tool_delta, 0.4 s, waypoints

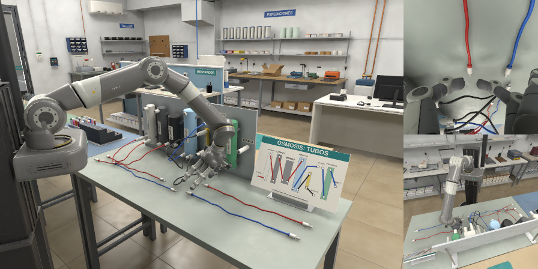R 18 619 1200, -27 94 19, -71 -6 -70, 23, tips 0 -24 158, 30 125 157, 0 22 160, -30 124 157. Base. Camera 670, 0 31 95, 100 1 0

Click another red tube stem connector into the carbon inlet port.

R504496511501500500501t500500500i500499500m500500500r500500501 B500500500
